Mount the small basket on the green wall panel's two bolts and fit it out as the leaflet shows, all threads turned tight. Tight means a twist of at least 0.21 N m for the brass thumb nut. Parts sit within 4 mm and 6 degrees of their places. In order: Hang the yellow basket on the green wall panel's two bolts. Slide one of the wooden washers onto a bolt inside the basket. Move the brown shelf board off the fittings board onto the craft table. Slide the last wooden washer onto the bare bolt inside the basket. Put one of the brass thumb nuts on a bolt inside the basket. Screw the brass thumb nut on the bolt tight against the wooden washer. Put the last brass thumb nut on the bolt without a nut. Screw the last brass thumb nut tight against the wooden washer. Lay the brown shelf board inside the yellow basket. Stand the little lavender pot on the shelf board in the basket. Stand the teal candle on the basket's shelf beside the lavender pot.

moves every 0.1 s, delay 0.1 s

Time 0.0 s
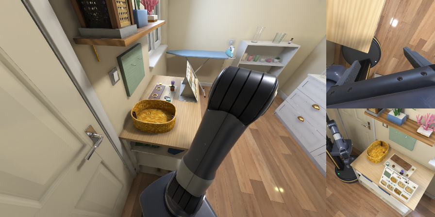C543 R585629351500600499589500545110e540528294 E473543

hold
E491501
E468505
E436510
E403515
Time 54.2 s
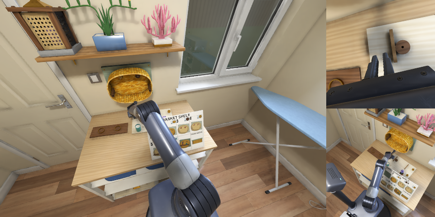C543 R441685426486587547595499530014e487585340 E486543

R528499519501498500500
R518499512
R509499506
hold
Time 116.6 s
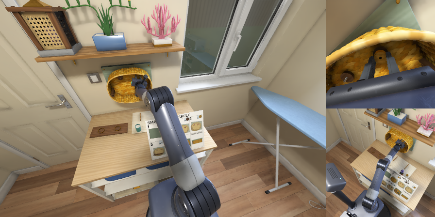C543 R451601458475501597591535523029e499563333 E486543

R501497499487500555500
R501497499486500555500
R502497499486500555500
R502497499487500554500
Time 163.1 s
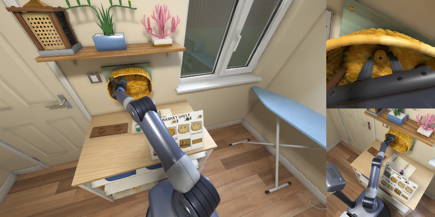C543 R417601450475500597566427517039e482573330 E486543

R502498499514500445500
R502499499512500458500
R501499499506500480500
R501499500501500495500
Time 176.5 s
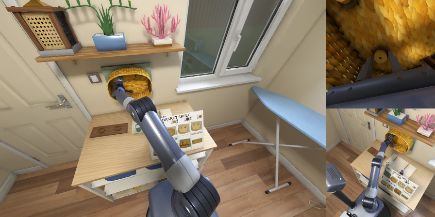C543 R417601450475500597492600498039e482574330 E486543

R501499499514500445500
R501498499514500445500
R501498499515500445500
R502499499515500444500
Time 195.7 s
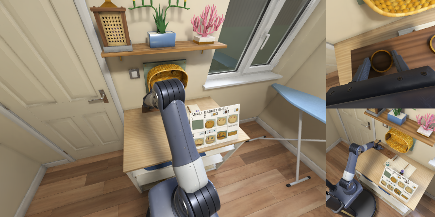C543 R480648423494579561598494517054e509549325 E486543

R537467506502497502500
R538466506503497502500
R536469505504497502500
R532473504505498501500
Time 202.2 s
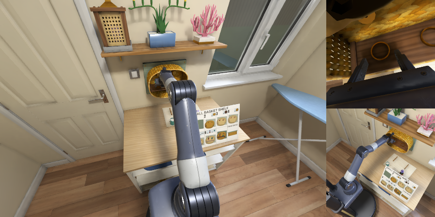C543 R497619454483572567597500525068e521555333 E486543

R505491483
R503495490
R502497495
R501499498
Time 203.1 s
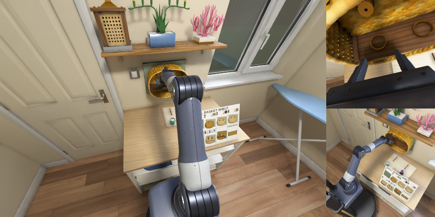C543 R500616446484573567597500523068e522547327 E486543

R532519488494517498500
R536525488494521497500
R540530489494525496500
R541532491495526496500
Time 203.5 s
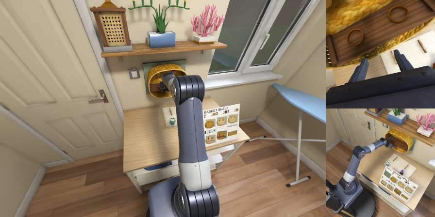C543 R511623442499577563600498503065e523547327 E486543

R540533492496526496500
R539533492498527495500
R539533493500527495500
R538531493502526495500
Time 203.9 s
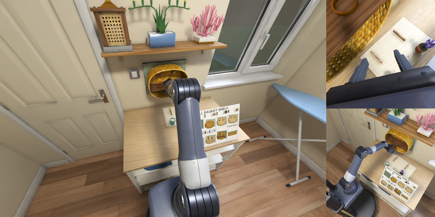C543 R528637438527581552593491465065e523554333 E486543

R539533491503527494500
R538532490504527493500
R537531490505526492500
R537530488507526492500
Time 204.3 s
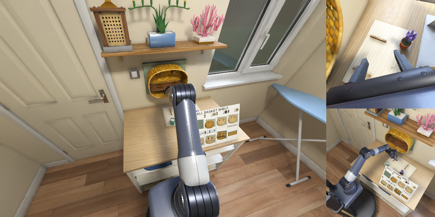C543 R547653434556575536567485428065e523565342 E486543

R537531487508526491500
R536530487509524491500
R535529487510523490500
R531526487510521490500
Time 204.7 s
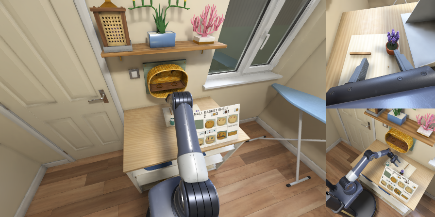C543 R561665430573565521538487408065e525580350 E486543

R525522489509517492500
R519516491507512494500
R513510494505508496500
R506504497502504498500
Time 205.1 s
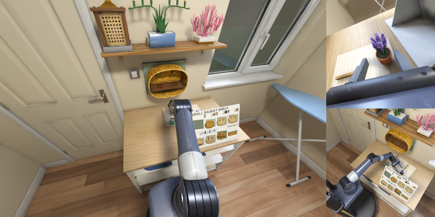C543 R573676425585552506508497400065e527595355 E486543

hold
hold
hold
hold
R505506499
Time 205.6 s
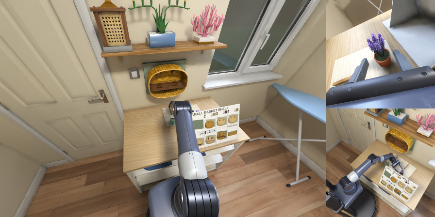C543 R576678424587550503503500400065e528598355 E486543

R510512499
R514517500
R516518500
R514515499
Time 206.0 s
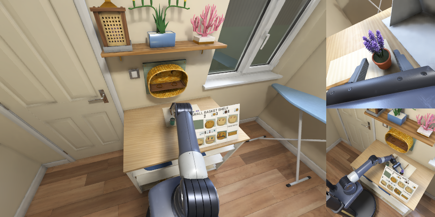C543 R580684424587550503503500400065e530602356 E486543

R512509499
hold
R502500500
hold
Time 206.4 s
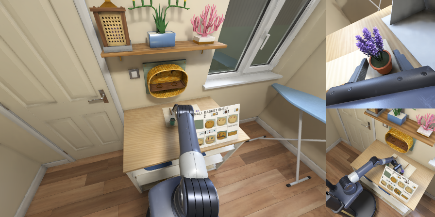C543 R584688424587550503503500400065e533606357 E486543

hold
R500499499500500500497
hold
R500499499500500500497
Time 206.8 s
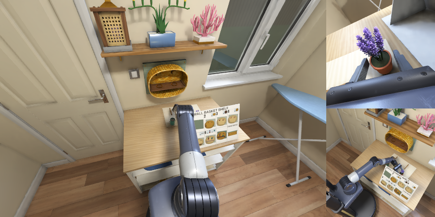C543 R584688425587550503503500400062e533606357 E486543

hold
R500499499500500500497
hold
R500499499501500500497
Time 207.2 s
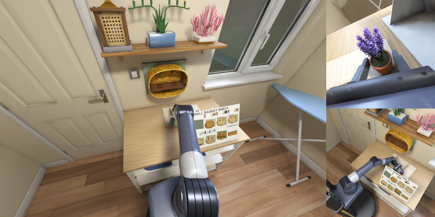C543 R584688425587550503503500400057e533606357 E486543

hold
R500499499500500500497
hold
R500500499500500500497
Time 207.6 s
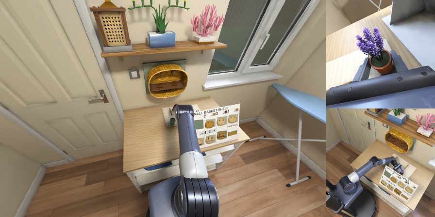C543 R584688425587550503503500400051e533605357 E486543

hold
R500498499
R500490499
R499480500500499500500
R492470501500493501500
R483464503499487503500
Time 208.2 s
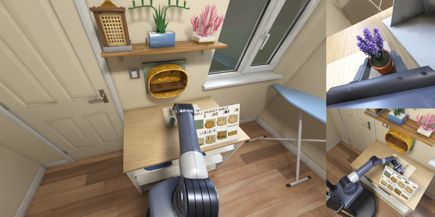C543 R584684425587550503504500400050e533602356 E486543

R476465505499481503500
R471473506499476502500
R468475507500474501500
R467474508501474500500
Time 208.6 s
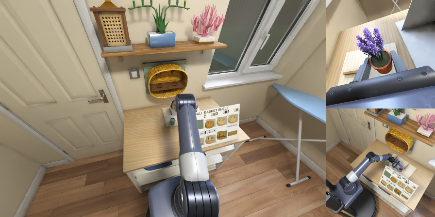C543 R574670427581553526531499405050e529581350 E486543

R467474508500474499500
R464474509500474499500
R462473508500474499500
R461474508499474499500
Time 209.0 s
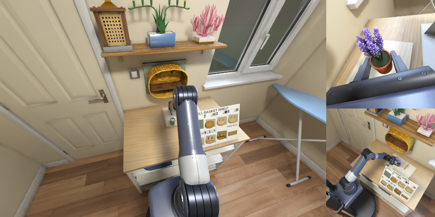C543 R561660430567552553562499422050e526565342 E486543

R459473507498473500500
R459473505498473500500
R458471503498473500500
R457470503498474501500
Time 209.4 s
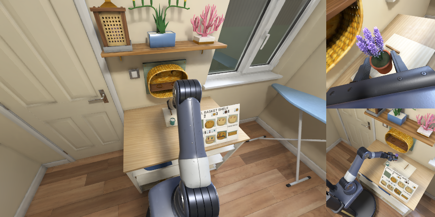C543 R543649434542553574588497452050e525554333 E486543

R457468502499474502500
R456467502499474502500
R456465503500475502500
R455462504502474503500
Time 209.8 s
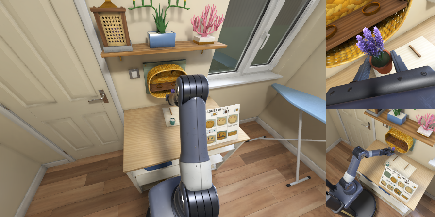C543 R524637435509556582600497491050e525545325 E486543

R455462504503474503500
R456463505503475503500
R460468506503477502500
R466473506504480501500
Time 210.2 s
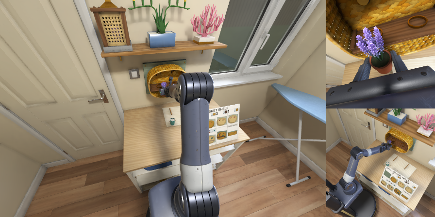C543 R501620437471553580594501533050e526542320 E486543

R474482505503485500500
R483489504502490500500
R492495502501494500500
hold
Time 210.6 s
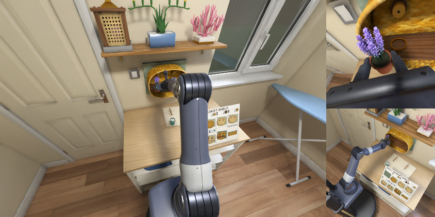C543 R490612439453551572584499554050e526543322 E486543

hold
hold
hold
R504499508
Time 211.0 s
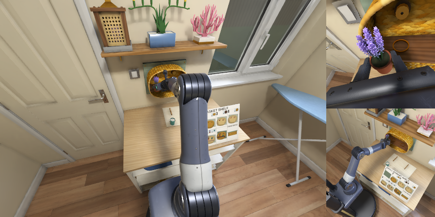C543 R489612440452551572583499556050e526544323 E486543

R507499518
R510499528500500501500
R511499535
R510500535
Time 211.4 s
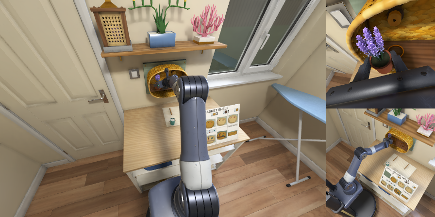C543 R492612449452550571583500556050e527548328 E486543

R507501530501500501500
R503500523
R499501516
R498504508
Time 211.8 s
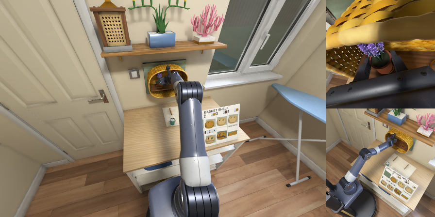C543 R494613462451550572583500556050e528559338 E486543

R499506503
R500507500
R501507499
hold
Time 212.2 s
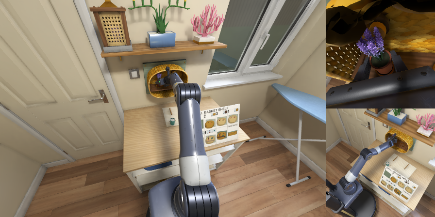C543 R494616463451549572583500556050e527562340 E486543

hold
R500499499
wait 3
R500499499500500500516
hold
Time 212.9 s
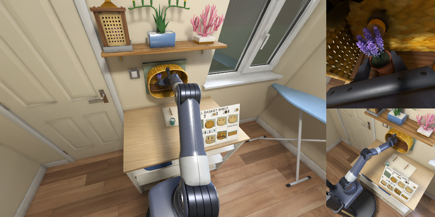C543 R494617463451550572583500556050e527562340 E486543

hold
hold
R503497495
R507493490
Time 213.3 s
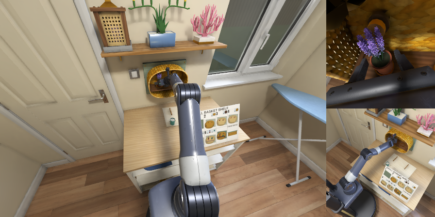C543 R494617463451550572583500556066e527563340 E486543

R512488481
R515487472
R515489466
R514494463
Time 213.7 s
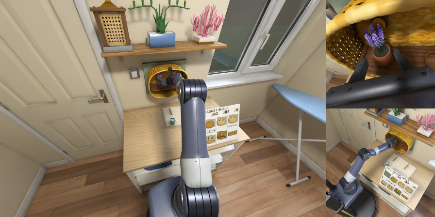C543 R499612454451549572583500556066e530554334 E486543

R510498467
R506499476
R503500486
hold
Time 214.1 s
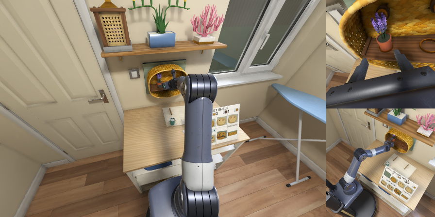C543 R502611443451549572583500556066e531545325 E486543

hold
hold
hold
R503507495500502501500
